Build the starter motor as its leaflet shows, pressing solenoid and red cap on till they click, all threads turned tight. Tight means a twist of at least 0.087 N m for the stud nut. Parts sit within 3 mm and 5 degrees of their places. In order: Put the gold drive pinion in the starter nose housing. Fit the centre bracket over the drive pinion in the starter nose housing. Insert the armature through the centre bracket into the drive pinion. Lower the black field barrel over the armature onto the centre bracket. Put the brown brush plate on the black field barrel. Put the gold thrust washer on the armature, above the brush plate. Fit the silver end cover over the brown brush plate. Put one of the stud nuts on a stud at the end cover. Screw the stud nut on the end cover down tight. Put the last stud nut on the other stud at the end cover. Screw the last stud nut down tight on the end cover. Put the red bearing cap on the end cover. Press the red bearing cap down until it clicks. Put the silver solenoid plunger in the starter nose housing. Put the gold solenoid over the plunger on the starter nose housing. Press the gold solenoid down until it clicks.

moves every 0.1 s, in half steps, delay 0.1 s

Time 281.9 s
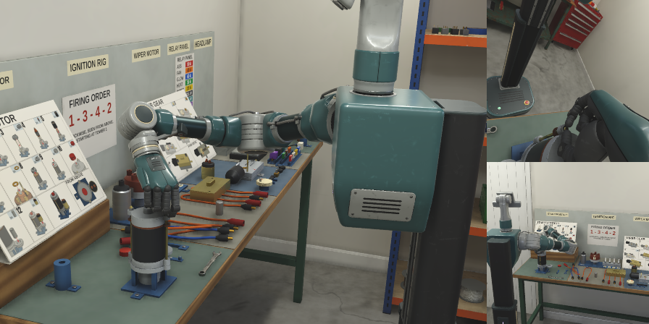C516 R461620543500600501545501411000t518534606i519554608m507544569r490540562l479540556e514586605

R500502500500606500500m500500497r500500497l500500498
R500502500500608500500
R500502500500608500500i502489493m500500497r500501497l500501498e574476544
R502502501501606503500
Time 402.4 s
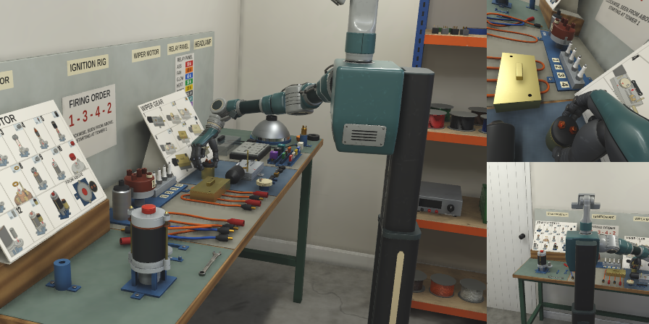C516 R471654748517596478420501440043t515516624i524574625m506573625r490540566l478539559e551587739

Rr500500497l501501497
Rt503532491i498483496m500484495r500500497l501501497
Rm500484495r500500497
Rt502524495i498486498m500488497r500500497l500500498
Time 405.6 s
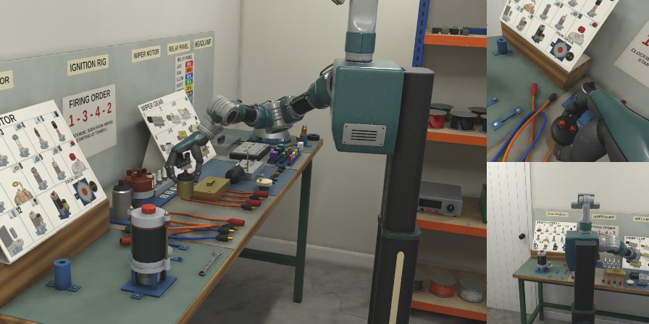C516 R462627630500596471400499497040t515517624i524573626m505572625r490543556l478542551e525602714

R493488386502516501500e434518399
R493488386500516500500e441514392
R493490386500516500500e448508389
R493488386499516502500e455502386
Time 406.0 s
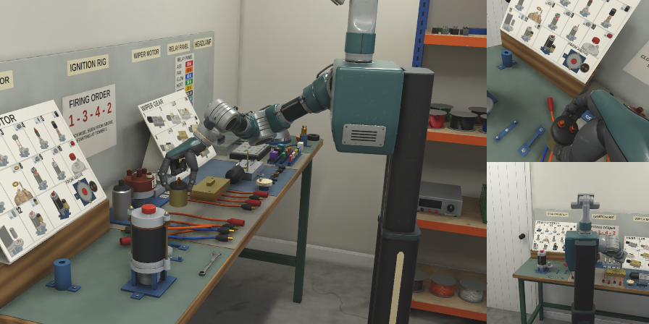C516 R461625606497596471400500509040t515517624i524573626m505572625r490543556l478542551e513605691

R496490386499516502500e462498382
R495488387500516500500e471492380
R493488391500516500500e469472389
R494488396500516500500t504532491i497482495m501485495e464444405
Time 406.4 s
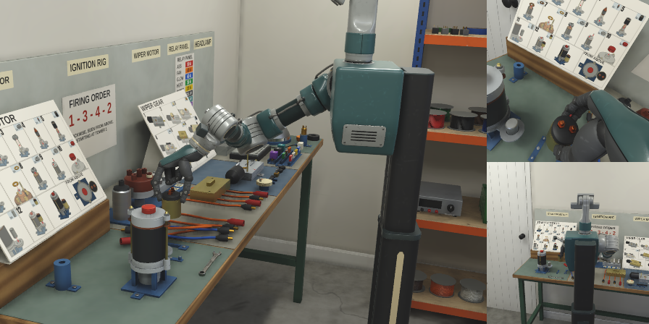C516 R459623583494596471402500520040t515517624i524573626m505572625r490543556l478542551e506603667

R496494415499512502500e466436426
R496500439499510502500e477448448
R498502467e488470468
R501498488500502500500e495486487
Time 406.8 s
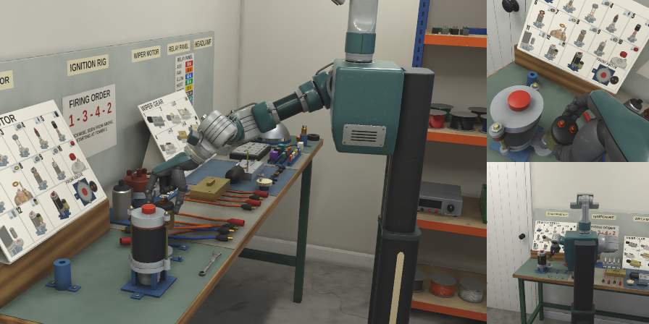C516 R458624566491596472404500529040t515517624i523573625m507572625r490543556l478542551e501592654

Re498496499
R503496502
hold
hold
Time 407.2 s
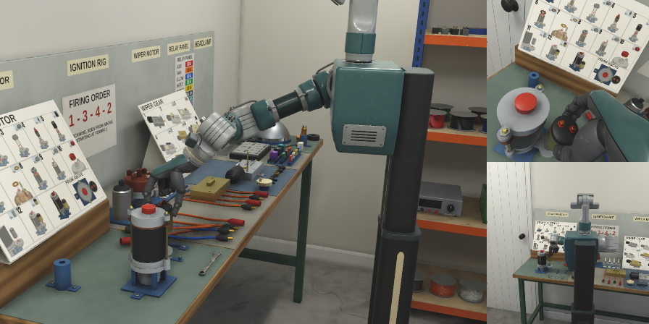C516 R458624565491596472404499529040t515517624i523573625m507572625r490543556l478542551e501592654

hold
R502498504
hold
hold
hold
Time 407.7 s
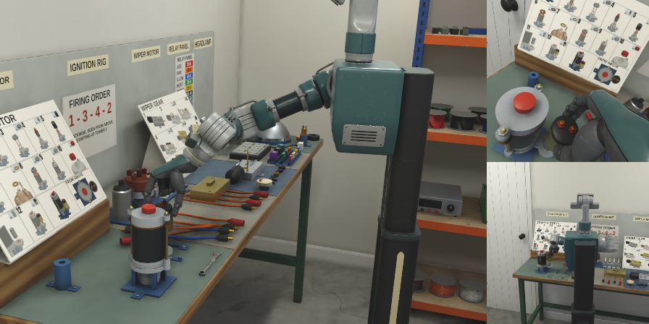C516 R458624566491596472404500529040t515517624i523573625m507572625r490543556l478542551e501592654

R502500497e498494499
R503504492e495488497
R501506491499500502500e494486498
R500506493e494486498
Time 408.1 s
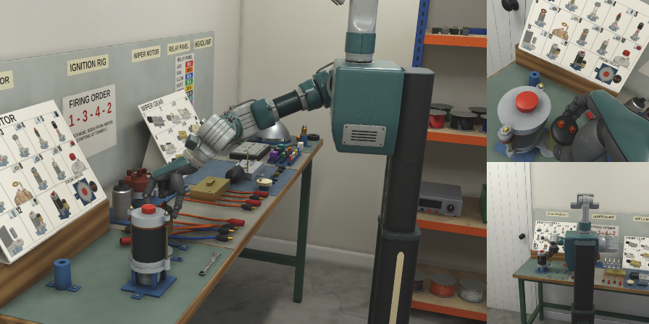C516 R458625564491595472404499529040t515517624i523573625m507572625r490543556l478542551e500590654

R501502496e497490498
hold
hold
hold
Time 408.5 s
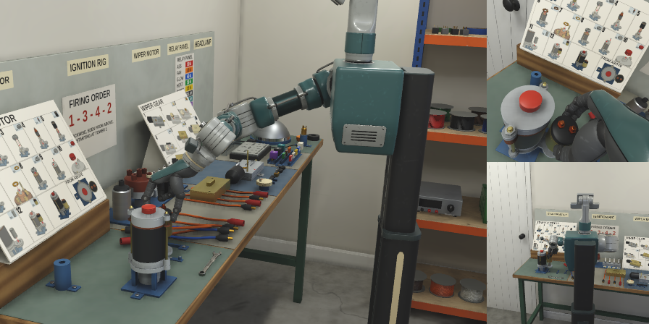C516 R458626564491595472404499529040t515517624i523573625m507572625r490543556l478542551e500589654

R503498502
R503502502e498494503
R503506502e495490504
R502508501e495488504
R502508501e496492502
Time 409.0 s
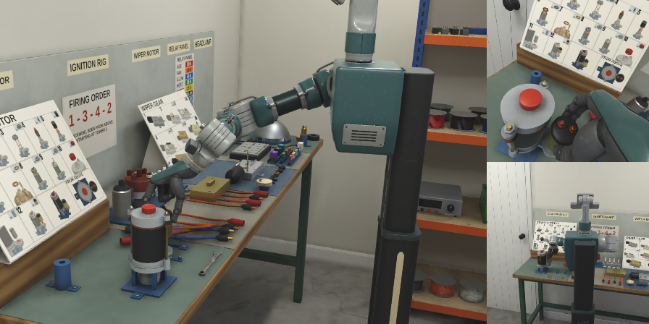C516 R458628564491595471404499529040t515517624i523573625m507572625r490543556l478542551e499588654

R502504501e497494501
Re499496502
hold
hold
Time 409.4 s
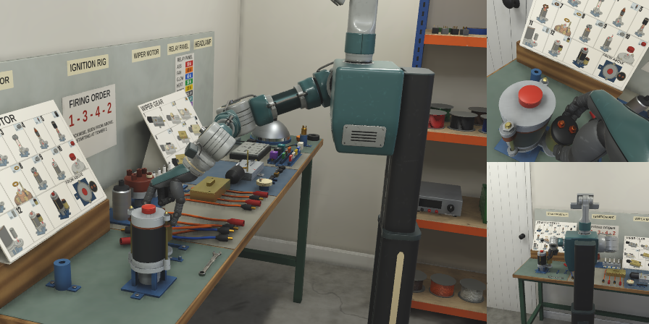C516 R458629564491595471404499529040t515517624i523573625m507572625r490543556l478542551e499587654

R503512502
R503528502
R503532499
R503524499
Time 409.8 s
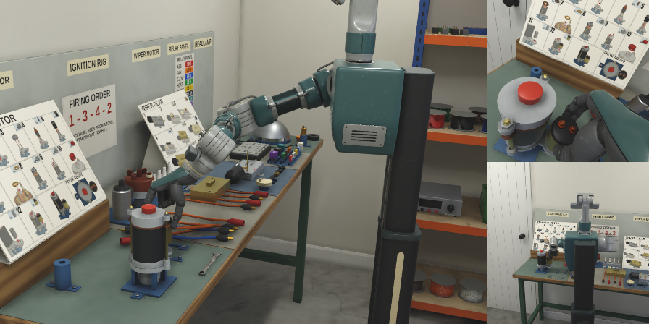C516 R458633564491595472404499529040t515517624i523573625m507572625r490543556l478542551e500590654

R503512499
hold
hold
R503500499t502525495i499487497m499489497
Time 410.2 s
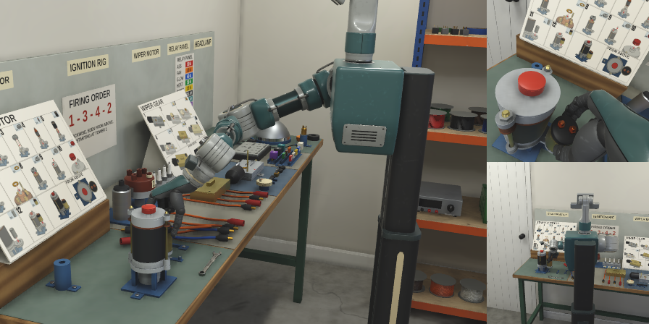C516 R458636564491595471404499529041t515517625i523573625m506572625r490543556l478542551e500591654

Rt501508499i500495499m500496499
Rt500499500i500501500m500501500
Rt500499500
Rt500499500i499502500m500502500
Rt500498500i499502500m500502500
Rt500495500i500506500m500506500r500499501l500499501
Rt500492500i500510500m500511500r500500503
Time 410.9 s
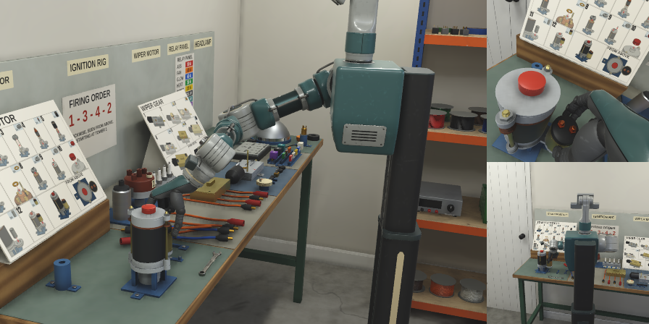C516 R458636564491595471404499529047t515514625i523576626m506576626r490543556l478542551e500591654

Rt500491500i501511500m500512500r500498506l500498505
Rt500495500m500508500r500499503l501499504
Rr500497504l501498504
Rr500498504l501500504
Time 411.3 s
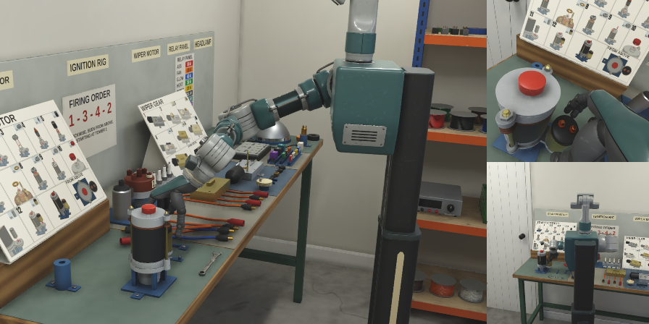C516 R458636564491595471404499529068t515505625i524588626m506588626r490541561l478540555e500591654

R502496501
R502482501l500500502
R503468502r500501501l500500501
R509458516r500501501l500500501e489478516
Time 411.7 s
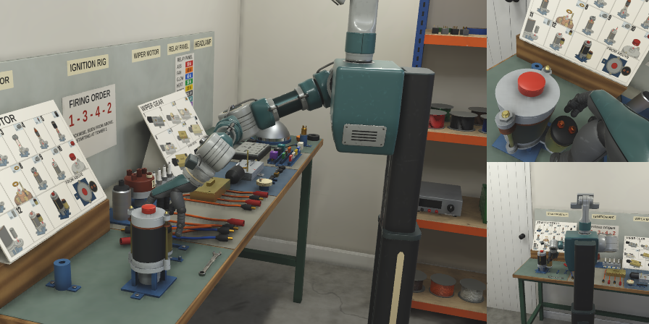C516 R458634564491595471404499529068t515505625i524588626m506588626r490539565l479539559e500590654

R511458530
R511468537r500500501
R511482530
R508492517
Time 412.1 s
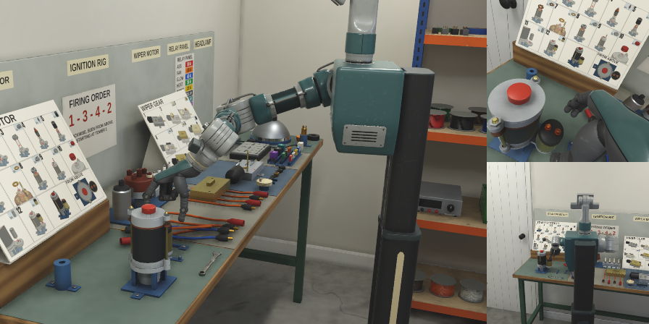C516 R460627570490595471404499529068t515505625i524588626m506588626r490540566l479539560e498587661

hold
hold
hold
hold
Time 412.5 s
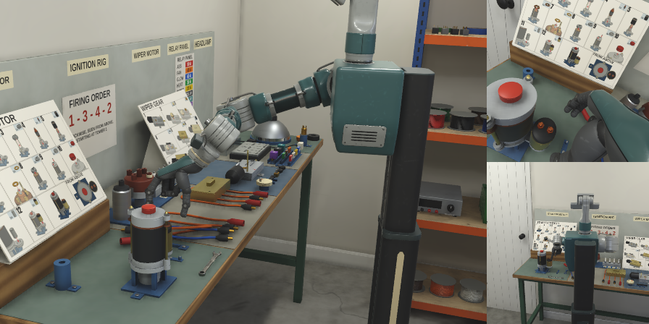C516 R460626571491595471404499529068t515505625i524588626m506588626r490540566l479539560e498587662

hold
Rt516508501i501509499m500504500r500500501
Rt544532494i501527493m500516500r499500517l500499506
Rt555557477i502540483m499544492r496527548l496508530
Rt536573460i502543474m498553483r493579546l487542543
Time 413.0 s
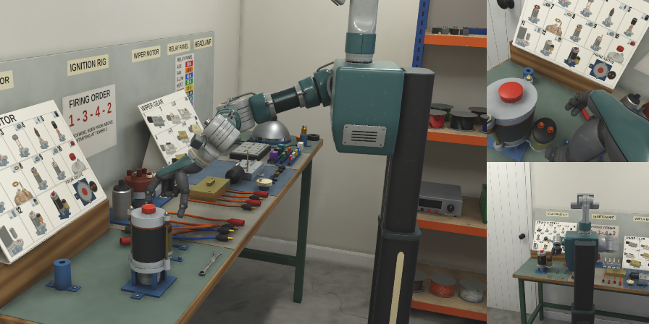C516 R460626571491595471404499529065t547523624i525607622m506600626r490539577l479538564e498587662

Rt498569456i501526482m498540481r493598515l480577522
Rt485544470i501512489m499521484r496576483l482570498
Rt487519486i500504495m500506494r500523488l495537486
Rt494502500i497492508m499493505r501503497l500512490
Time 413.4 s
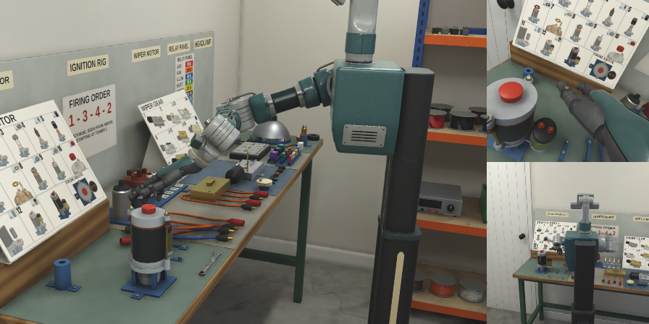C516 R460626571491595471404499529030t562600576i526640600m505650606r482639604l458614594e498587662

Rt496488509i491462525m499454521r501475514l502498501
Rt490473513i491430529m500410503r503433510l507462514
Rt479461508i495421515m502409465r506409476l515427497
Rt467455495i499448502m502444454r506432452l515431468
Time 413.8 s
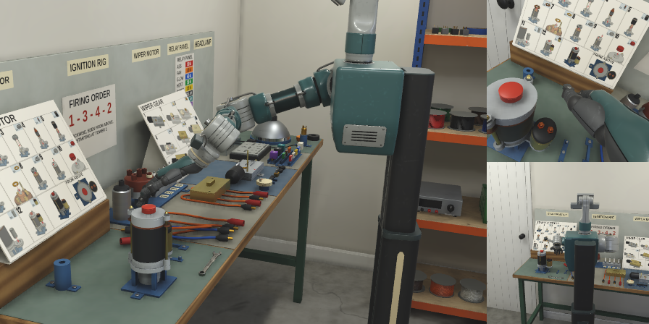C516 R460626571491595471404499529000t551583587i517590628m504577621r485588620l465594603e498587662

Rt476469495i500477497r503472454l504462457
Rt486484495i500495499r501496478l505492473
Rt493495497i500496499m501499494r500500492l504500494
R503500499502500501500l502500497
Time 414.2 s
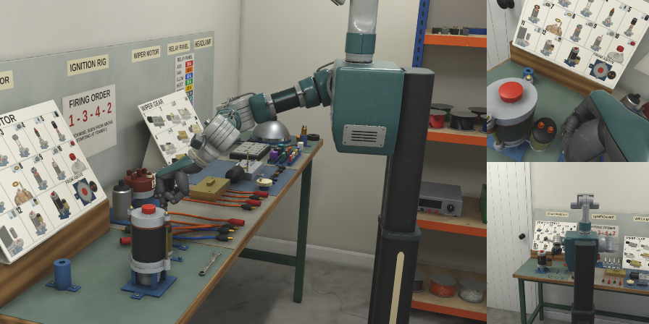C516 R460626571491595471404499529000t524546583i517552626m506543579r490540568l476539562e498587662

R503500492507502505500t498498498m500500496
R502498482510504510500i500498499
R504498473515504513500
R504498469520506516500
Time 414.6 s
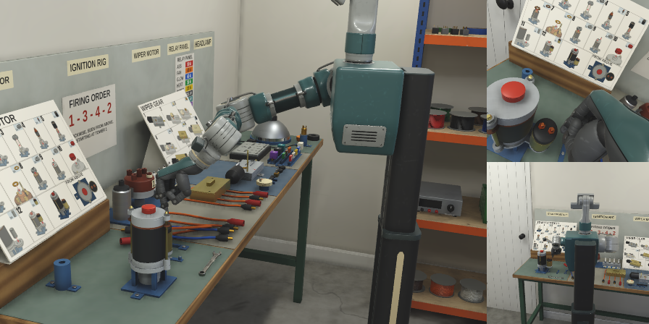C516 R460626569486596476405493530000t521544580i517548624m506543575r490540566l478539560e498586656

R504500469522506518500i500499500
R505502472519506515500i500500501
R505514482512504511500e515518464
R503524492e514528483
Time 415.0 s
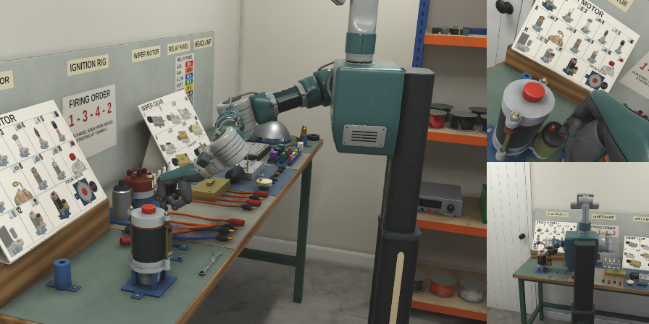C516 R460627563474596491408478532000t521544580i517548624m506543574r490540566l478539560e500585644

R502524501
R502518501
R502518501
R502522501
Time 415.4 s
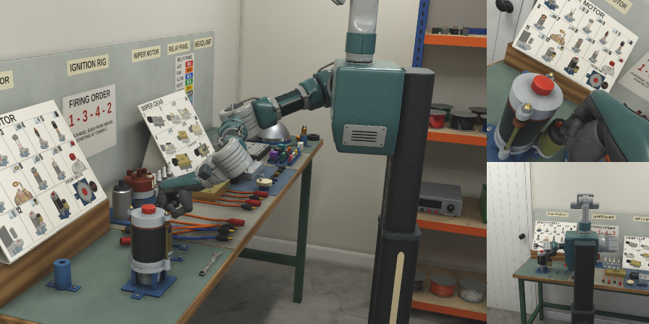C516 R460630563473596492408477532000t521544580i518546624m506543574r490540566l478539560e501588643

R502528501
R502534501i499503501e511526502
R502536501
hold
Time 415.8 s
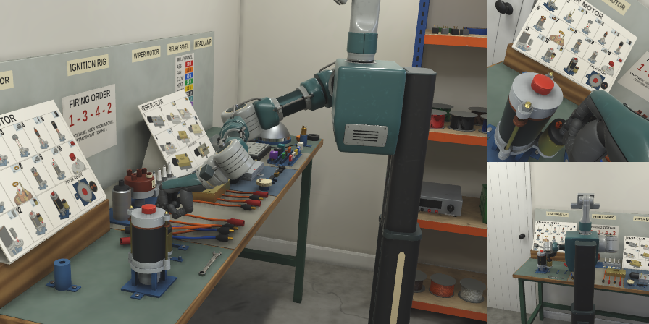C516 R461630563471595491409476532000t521544580i517547624m506543574r490540566l478539560e502590643

Ri499503501
hold
R499532502i499504501
R498516503
R498498503
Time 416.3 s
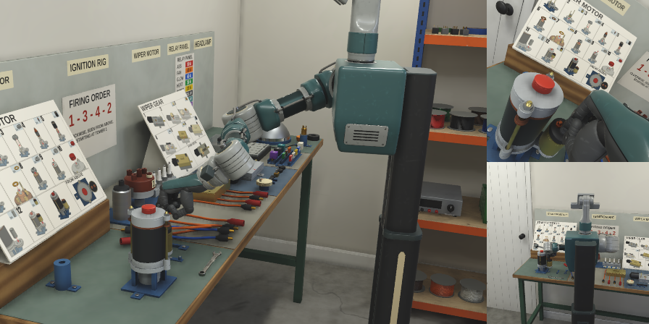C516 R461631563472596491408476532000t521544580i517547624m506543574r490540566l478539560e502590643

R500478507501500496500i499505502
R505454513496500495500i499505502
R512432535488500492500e477466547
R519422554482498488500i500499500e467440577
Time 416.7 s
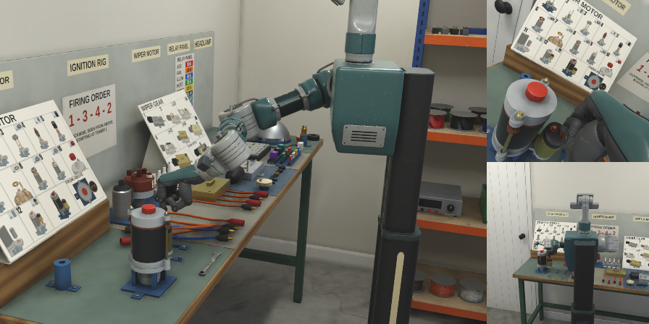C516 R461623566476596488407481533000t521544580i517550625m506543574r490540566l478539560e499587648

R518418566480498484500i500498499e467422594
R519422564478498482500e475416592
R516436550483500486500i500499500e485426575
R513456533488500489500e494456554
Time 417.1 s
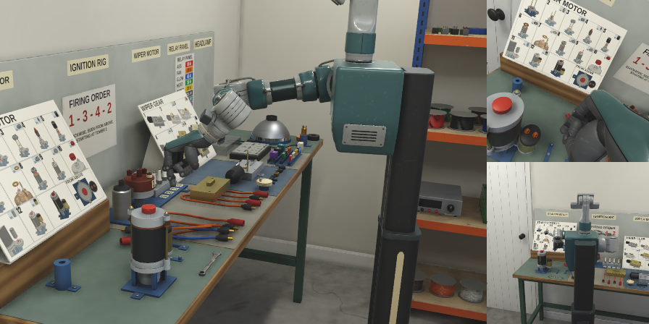C516 R464608579487596475406496533000t521544580i517548624m506543574r490540566l478539560e494571666

R507476515
hold
hold
hold
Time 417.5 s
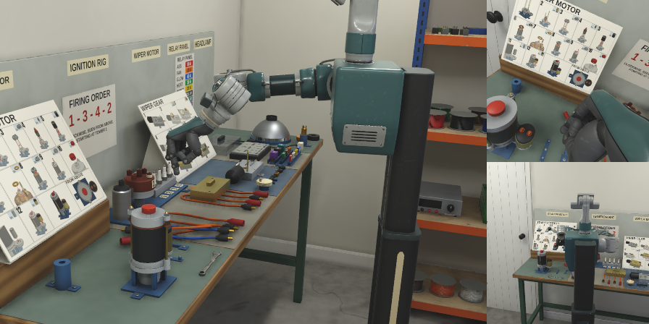C516 R465605580489595472406499533000t521544580i517548625m506543574r490540566l478539560e494568669

hold
hold
R503502499
hold
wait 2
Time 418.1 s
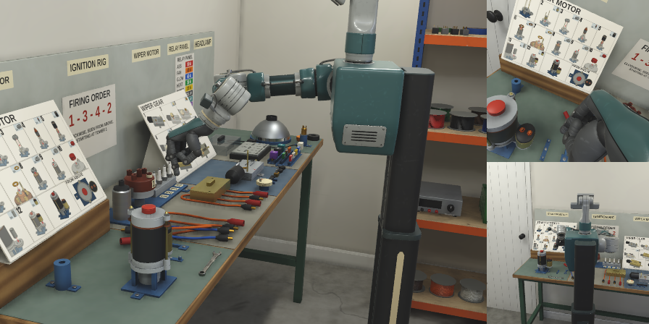C516 R465605580489596472406499533000t521544580i517548625m506543574r490540566l478539560e494569669

Rt500500502i500503501m500500501
Rt499499517i499517504m500501511r500499505l500500501
Rt497482538i500537504m499510532r500501525l501497514
Rt495454540i502547500m498539546r498527550l499510539
Rt495449525i504535497m498559537r498555549l495543546
Rt497462505i504523495m499544517r498563527l493562528
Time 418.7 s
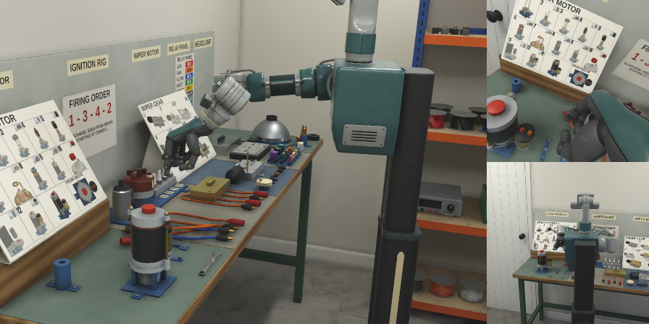C516 R465605580489596472406499533047t517515623i518590628m504566618r488551608l477540589e494569669

Rt499482498m500525502r500536506l497549505
Rm500511499r500518498l499525494
Rr500507498l500512495
hold
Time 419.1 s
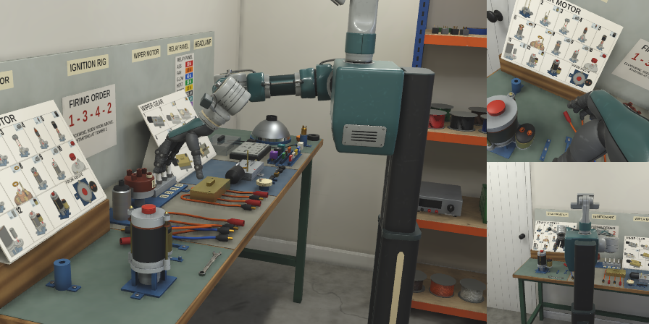C516 R465605580489596472406499533096t515488623i521602625m504604625r488603623l473600605e494569669

hold
Rr500501500
hold
hold
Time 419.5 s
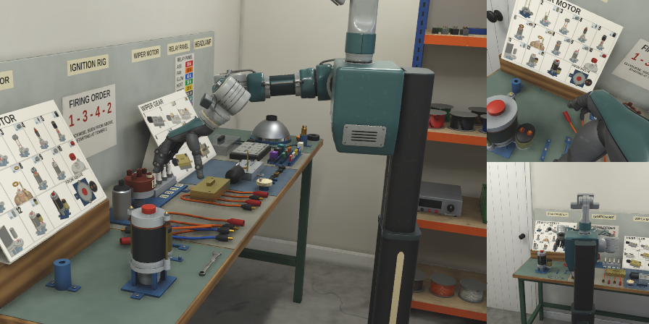C516 R465605580489596472406499533096t515488623i521602625m504606625r487607621l472603603e494569669

hold
hold
hold
hold
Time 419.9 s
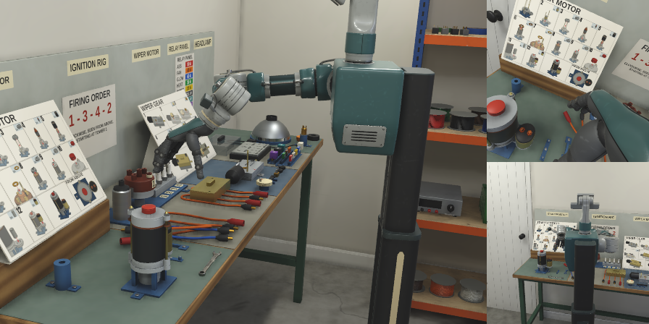C516 R465605580489596472406499533096t515488623i521602625m504606625r487607622l472603603e494569669

done
